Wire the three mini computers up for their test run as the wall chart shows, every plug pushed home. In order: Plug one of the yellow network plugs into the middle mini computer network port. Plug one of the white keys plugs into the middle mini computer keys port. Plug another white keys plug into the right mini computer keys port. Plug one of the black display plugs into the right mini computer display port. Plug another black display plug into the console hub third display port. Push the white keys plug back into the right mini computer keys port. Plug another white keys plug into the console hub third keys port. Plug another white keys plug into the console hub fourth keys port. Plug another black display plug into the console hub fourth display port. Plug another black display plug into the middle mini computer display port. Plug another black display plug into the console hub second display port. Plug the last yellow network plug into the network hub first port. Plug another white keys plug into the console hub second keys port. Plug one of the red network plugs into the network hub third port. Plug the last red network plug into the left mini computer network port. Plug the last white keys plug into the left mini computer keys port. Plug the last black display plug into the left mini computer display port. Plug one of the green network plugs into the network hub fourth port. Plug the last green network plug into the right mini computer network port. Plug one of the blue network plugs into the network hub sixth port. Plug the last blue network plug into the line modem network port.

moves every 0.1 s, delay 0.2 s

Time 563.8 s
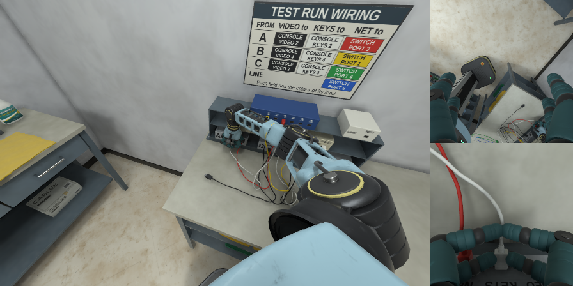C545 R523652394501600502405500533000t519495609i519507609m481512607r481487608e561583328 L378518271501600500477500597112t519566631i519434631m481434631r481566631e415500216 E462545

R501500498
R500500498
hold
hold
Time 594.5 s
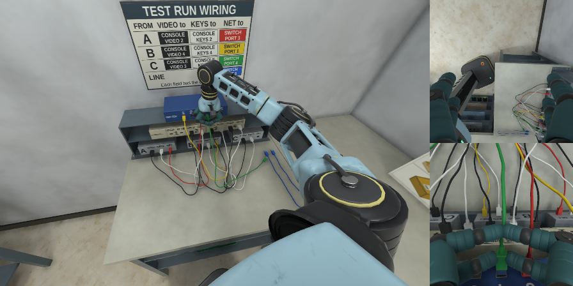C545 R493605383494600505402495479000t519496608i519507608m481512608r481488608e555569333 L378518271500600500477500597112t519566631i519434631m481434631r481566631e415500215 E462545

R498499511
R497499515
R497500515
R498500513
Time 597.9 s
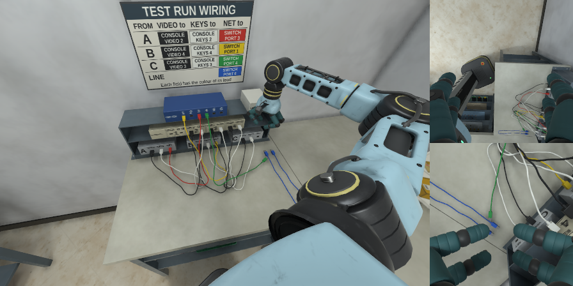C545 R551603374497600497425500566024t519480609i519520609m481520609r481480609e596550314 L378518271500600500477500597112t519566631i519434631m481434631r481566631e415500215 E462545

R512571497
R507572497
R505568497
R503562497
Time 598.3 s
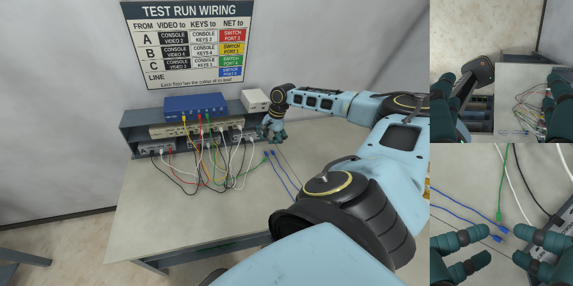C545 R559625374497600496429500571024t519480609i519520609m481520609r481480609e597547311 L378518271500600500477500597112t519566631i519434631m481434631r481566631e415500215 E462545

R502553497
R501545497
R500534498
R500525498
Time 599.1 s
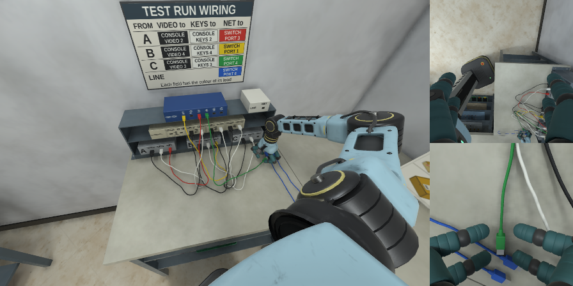C545 R561654373497600497429500570024t519480609i519520609m481520609r481480609e593561316 L378518271500600500477500597112t519566631i519434631m481434631r481566631e415500215 E462545

hold
R499505497500502500500t500501500i500498499m500498499r500502499
R499511496500503499500t500503499i500495498m500495498r500505498
R499516496500503499500t500501499i500498499m500498499r500502499
R499517497t500503499i500496498m500495498r500504498
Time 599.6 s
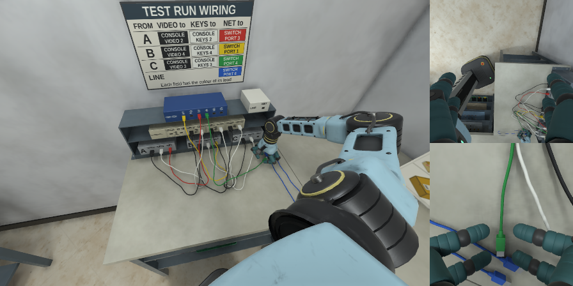C545 R561656373497600497430500571023t519481609i519520608m481520609r481481609e593561316 L378518271500600500477500597112t519566631i519434631m481434631r481566631e415500215 E462545

R499515498t500500501i500501501m500501501r500498501
R499512498
R500508498i500502502
R500505498r500499501
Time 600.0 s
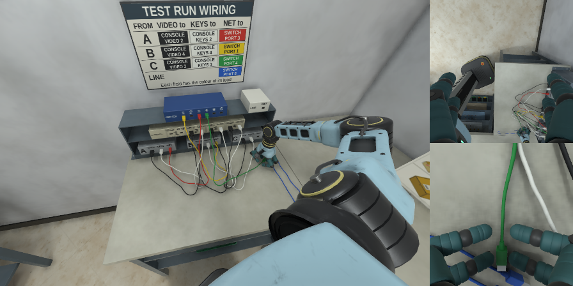C545 R561661373498600497431501573018t519483608i519517608m481517608r481483608e591564317 L378518271500600500477500597112t519566631i519434631m481434631r481566631e415500215 E462545

R500502499501500500500t500499500
hold
R500501499m500501501
hold
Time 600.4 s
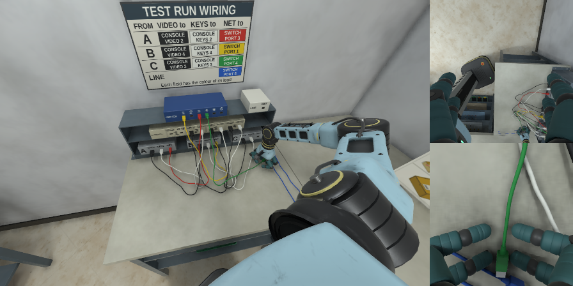C545 R561663373498600497431501573020t519482609i519518609m481518608r481482609e591566317 L378518271500600500477500597112t519566631i519434631m481434631r481566631e415500215 E462545

Rt500505500i500495500m500496501r500504501
hold
Rt500505500i500495500m500496501r500504501
Rt500505500i500495500m500496501r500505501
Rt500505500i500495500m500496500
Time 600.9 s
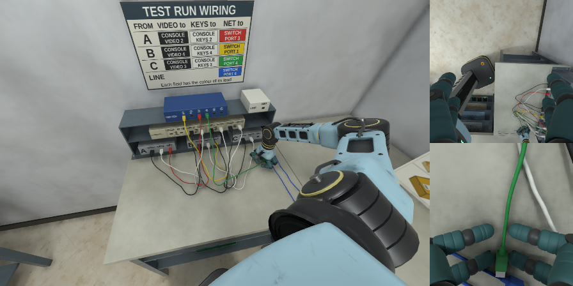C545 R561663373498600498431500573013t519486609i519515609m481515608r481485609e591566317 L378518271500600500477500597112t519566631i519434631m481434631r481566631e415500216 E462545

Rt500505500i500495500m500501500r500499500
Rt500505500i500495500m500501500
Rt500505500i500495500
Rt500505500i500495500
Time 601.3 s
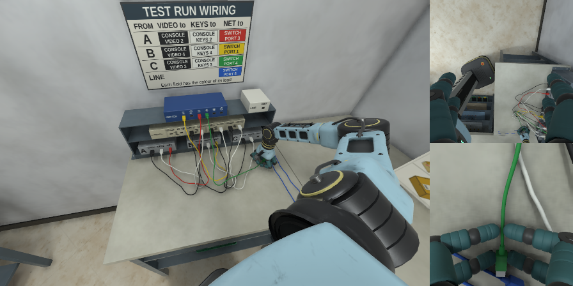C545 R561663373498600498431500573002t519491609i519509609m481514609r481486609e591566317 L378518271500600500477500597112t519566631i519434631m481434631r481566631e415500216 E462545

Rt500505500i500495500
Rt500503498i500496497m500497499r500504499
Rt500507493i500488490m500488493r500512493
Rt500512488i500482483m500482486r500518486
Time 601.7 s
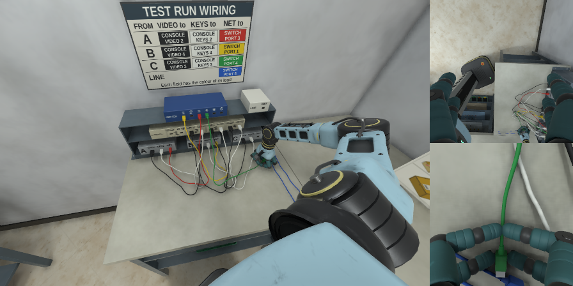C545 R561663373498600498431500573000t519494611i519508611m481514609r481485609e591566317 L378518271500600500477500597112t519566631i519434631m481434631r481566631e415500216 E462545

Rt500512488i500481482m500482485r500518485
Rt500512489m500483486r500517486
hold
Ri500482484
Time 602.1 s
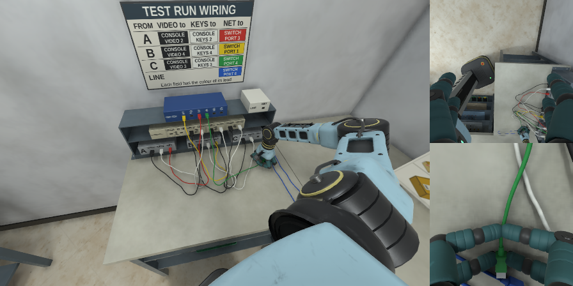C545 R561663373498600498431500573000t519495609i519507609m481511608r481488608e591566317 L378518271500600500477500597112t519566631i519434631m481434631r481566631e415500215 E462545

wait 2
R500494498
R500487499
R500476499
R500467499
R500457499
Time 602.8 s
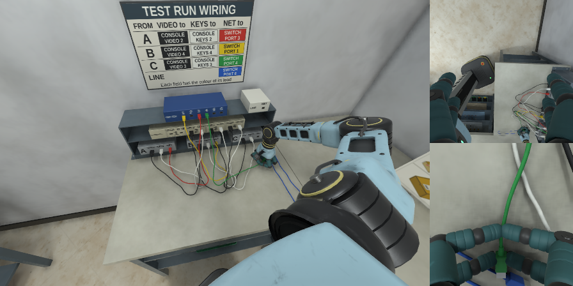C545 R561661373498600498431500573000t519495609i519507609m481511608r481488608e591565317 L378518271500600500477500597112t519566631i519434631m481434631r481566631e415500215 E462545

R500449500
R500441500
R500435500
R500431500e510477488
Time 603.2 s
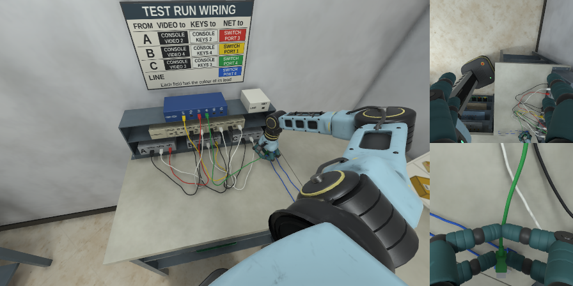C545 R561646373498600498431500573000t519495609i519507609m481511608r481488608e594557315 L378518271500600500477500597112t519566631i519434631m481434631r481566631e415500215 E462545

R500430500
R501431500499494500500
R502435499500487500500
R504444498501475499500
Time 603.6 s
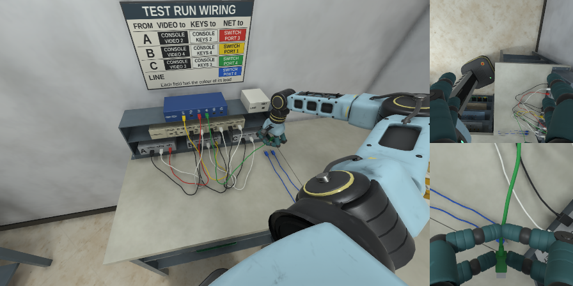C545 R561623373498600498431500572000t519495609i519506609m481511608r481488608e598547311 L378518271500600500477500597112t519566631i519434631m481434631r481566631e415500215 E462545

R505455499501465499500
R507466505502458499500
R508477512502456499500
R508493518503455499500
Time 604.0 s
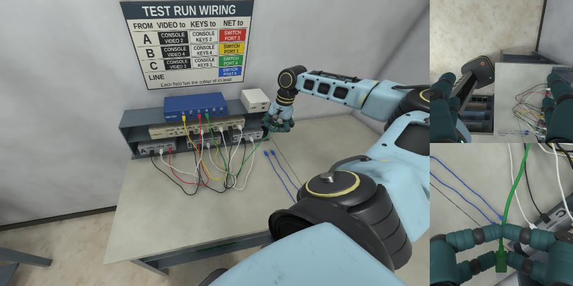C545 R562605374499600499412500548000t519495609i519506609m481511608r481488608e600543307 L378518271500600500477500597112t519566631i519434631m481434631r481566631e415500215 E462545

R508510520503457499500
R506531517503464500500
R504548511502474500500
R502560504501485500500
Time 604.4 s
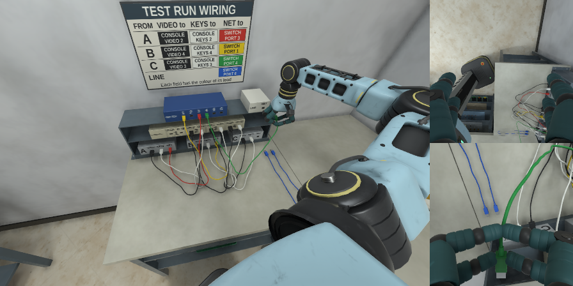C545 R565604380499600502400499498000t519495609i519506609m481511608r481488608e599545309 L378518271500600500477500597112t519566631i519434631m481434631r481566631e415500215 E462545

R501566500
R500568499
R499568501
R498563507
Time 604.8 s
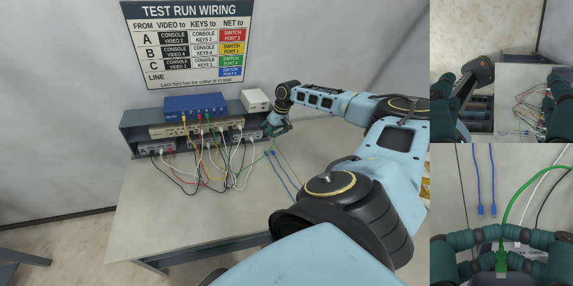C545 R566624382499600502402499480000t519495609i519506609m481511608r481488608e597550312 L378518271500600500477500597112t519566631i519434631m481434631r481566631e415500215 E462545

R497556513
R496544519
R495532522
R495520521
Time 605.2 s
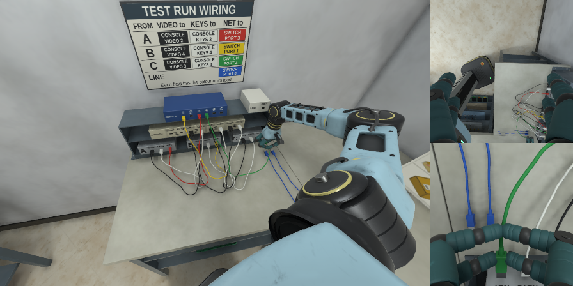C545 R565645386498600502402499480000t519495608i519506609m481511608r481488608e592560317 L378518271500600500477500597112t519566631i519434631m481434631r481566631e415500215 E462545

R495512517
R497506510
R498502505
hold
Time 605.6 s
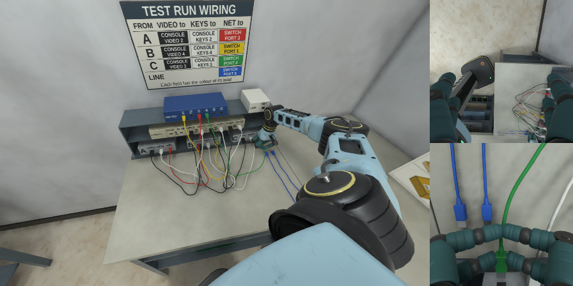C545 R564652393498600502402499480000t519495608i519506609m481511608r481488608e584570321 L378518271500600500477500597112t519566631i519434631m481434631r481566631e415500215 E462545

hold
R500499499501500499500
hold
R500499498501500500500
hold
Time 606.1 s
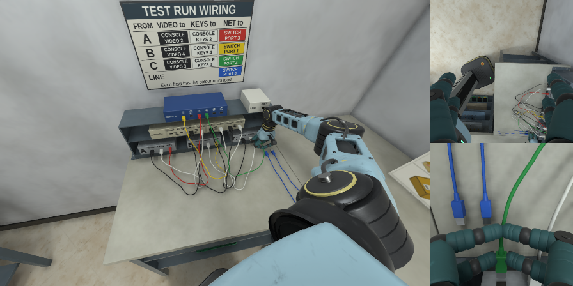C545 R563653394499600503402499480000t519495608i519506609m481511608r481488608e582572322 L378518271500600500477500597112t519566631i519434631m481434631r481566631e415500215 E462545

hold
hold
R500498503499499500500
R499497506499499499500
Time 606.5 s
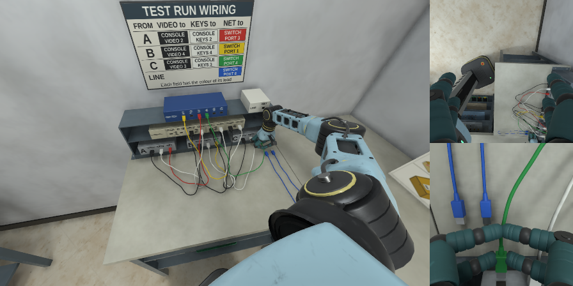C545 R563653394499600503402500480000t519495608i519506609m481511608r481488608e582571322 L378518271500600500477500597112t519566631i519434631m481434631r481566631e415500215 E462545

R498497508
R498498507
R498498506
R499498505
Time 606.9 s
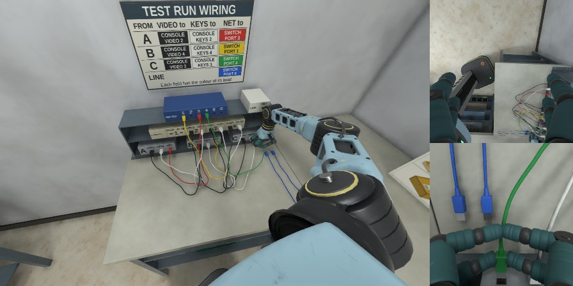C545 R563653396499600502402500479000t519495608i519506609m481511608r481488608e579573323 L378518271500600500477500597112t519566631i519434631m481434631r481566631e415500215 E462545

R499498505
R499497507
R497498511
R497498514
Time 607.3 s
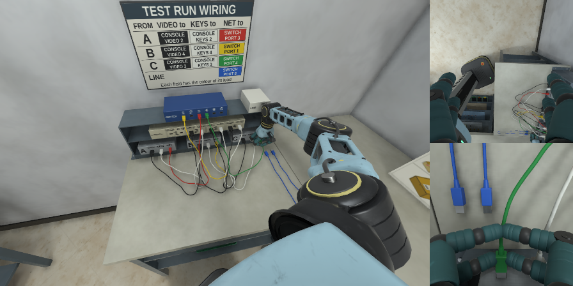C545 R563652398500600502402500479000t519495608i519506609m481511608r481488608e576574325 L378518271500600500477500597112t519566631i519434631m481434631r481566631e415500215 E462545

R496499513
R497499511
hold
hold
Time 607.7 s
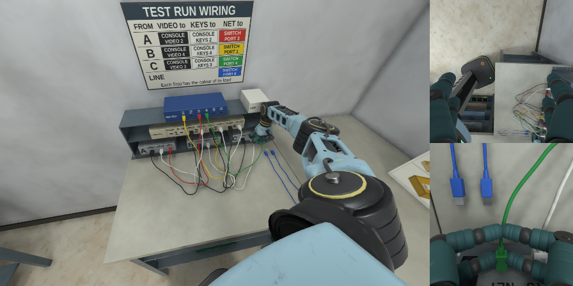C545 R562652402500600502402500479000t519495608i519506609m481512608r481488608e570575328 L378518271500600500477500597112t519566631i519434631m481434631r481566631e415500216 E462545

R500500503
R500499498
R500499497
hold
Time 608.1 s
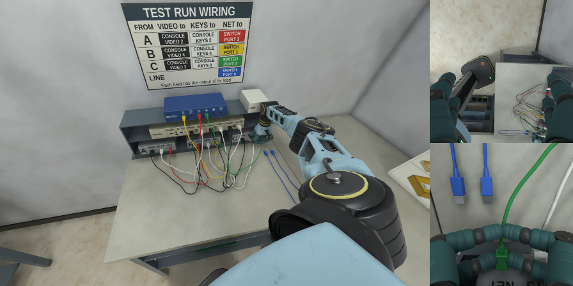C545 R562652403500600503402501479000t519495608i519506609m481512608r481488608e569576330 L378518271500600500477500597112t519566631i519434631m481434631r481566631e415500218 E462545

hold
hold
hold
hold
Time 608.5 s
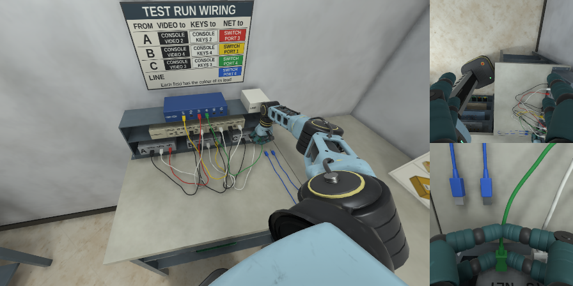C545 R562652401500600503402500480000t519495608i519506609m481512608r481488608e572575327 L378518271500600500477500597112t519566631i519434631m481434631r481566631e415500216 E462545

R500499499
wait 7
Rt500511490i500483484m500484486r500516487
Rt500505494i500489490m500489491r500511491
Rt500495499i500502497m500499498r500502498
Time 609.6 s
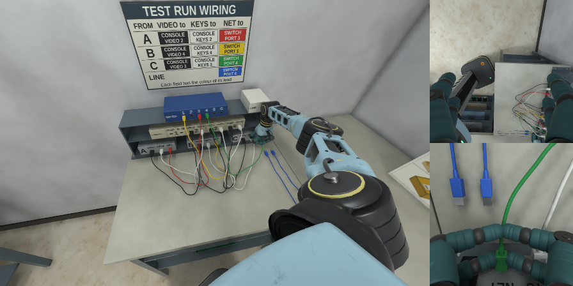C545 R562652401500600503402500479000t519495608i519506609m481512608r481488608e572575326 L378518271500600500477500597112t519566631i519434631m481434631r481566631e415500215 E462545

Rt500489500i500510500m500505501r500495501
Rt500488502i500512501m500506501r500495501
Ri500510501m500505501r500495501
Ri500505501m500503501r500497501
Rt500499500i500501500m500501500r500499500
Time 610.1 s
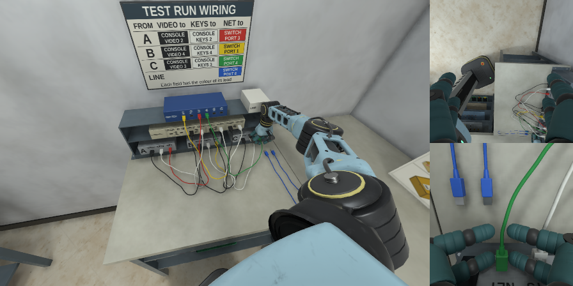C545 R562652401500600503402500479015t519484609i519515609m481516609r481484608e572575326 L378518271500600500477500597112t519566631i519434631m481434631r481566631e415500215 E462545

R500497497
R500492497
R501486494t500498500i500502500m500502500r500498500
R503482486
R504479476t500498500
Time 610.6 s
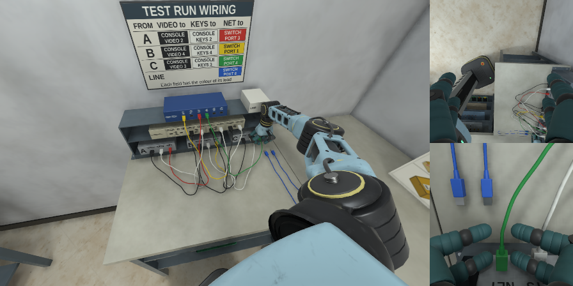C545 R562651400500600503402500479019t519482609i519518609m481518609r481482609e573574326 L378518271500600500477500597112t519566631i519434631m481434631r481566631e415500215 E462545

R505471470r500499500
R505459471
R503445479
R502434488
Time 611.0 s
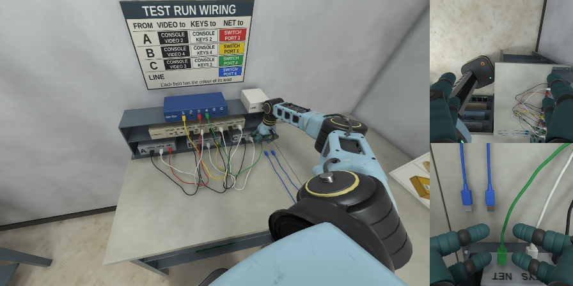C545 R564645395500600503402501480023t519480609i519520609m481520609r481480609e584568322 L378518271500600500477500597112t519566631i519434631m481434631r481566631e415500215 E462545

R500427495
R501425497
R505425494497500500500
R510435488495500500500
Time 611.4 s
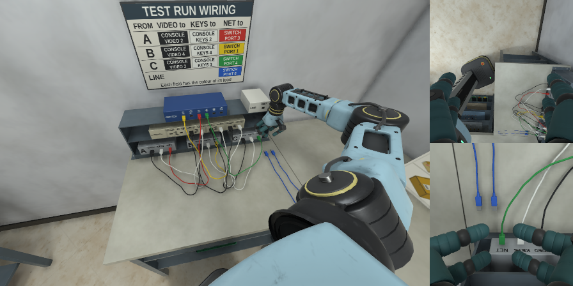C545 R564624390500600504402501479024t519480609i519520609m481520609r481480609e592557317 L378518271500600500477500597112t519566631i519434631m481434631r481566631e415500215 E462545

R515472481494500500500
R517514478494500500500
R514548483
R508564490
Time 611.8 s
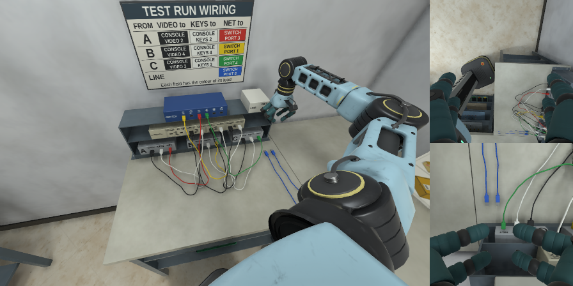C545 R567604387500600500402500479024t519480609i519520609m481520609r481480609e594553315 L378518271500600500477500597112t519566631i519434631m481434631r481566631e415500215 E462545

R503570495
R501571496
R501566497
R501560497
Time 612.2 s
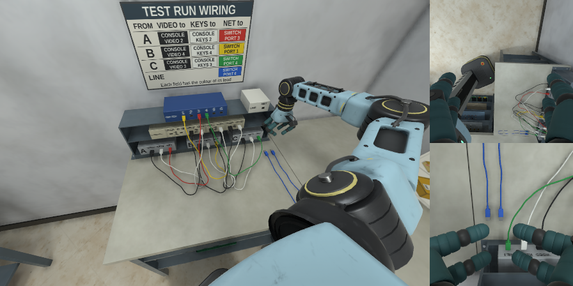C545 R571626383500600496402499479024t519480609i519520609m481520609r481480609e594554315 L378518271500600500477500597112t519566631i519434631m481434631r481566631e415500215 E462545

R500551497
R500543497
R500532498
R500523498
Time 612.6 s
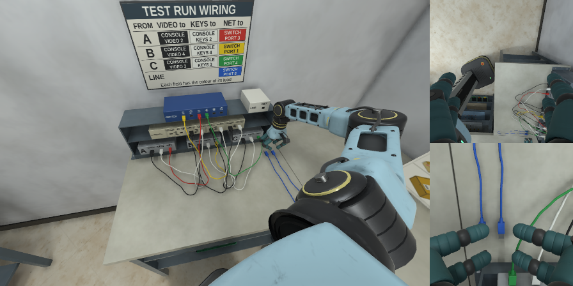C545 R571646382500600495402499479024t519480609i519520609m481520609r481480609e591562317 L378518271500600500477500597112t519566631i519434631m481434631r481566631e415500215 E462545

hold
R500505498
hold
hold
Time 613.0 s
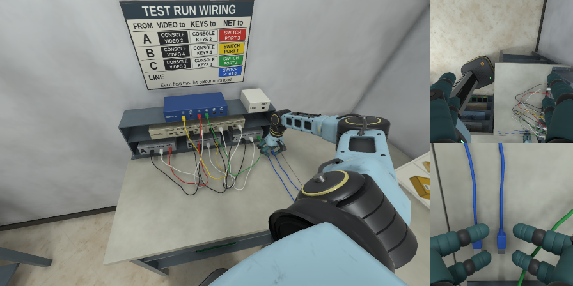C545 R571654382500600496402499480024t519480609i519520609m481520609r481480609e590565318 L378518271500600500477500597112t519566631i519434631m481434631r481566631e415500215 E462545

hold
R499505498t500501500i500499500m500499500r500501500
R499512497501500499500t500502498i500497498m500497498r500503498
R500516497t500501500i500499500m500499500r500501500
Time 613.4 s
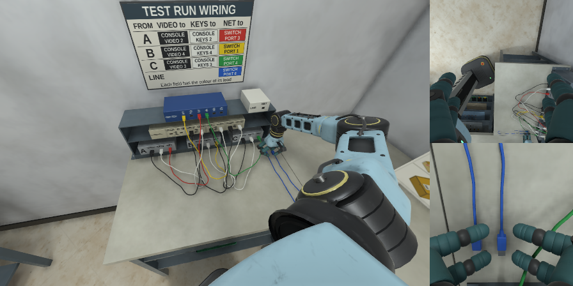C545 R571654382500600496402499480024t519480609i519520609m481520609r481480609e590565318 L378518271500600500477500597112t519566631i519434631m481434631r481566631e415500215 E462545

R500517498t500502499i500497499m500498499r500502499
R500514498t500500501i500500501m500500501r500500501
R500512498
R500508498
